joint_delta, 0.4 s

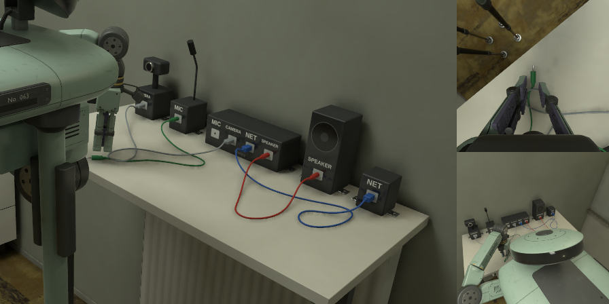R joints -93 112 53 135 48 102 -6, 461 80 49, -6 6 -100, 72 69 0, 22. Torso joints 613. Base. Camera -524 -810 592, 81 44 -38, 52 -85 11

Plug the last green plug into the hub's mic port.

R493492502509505499502500 B500500500
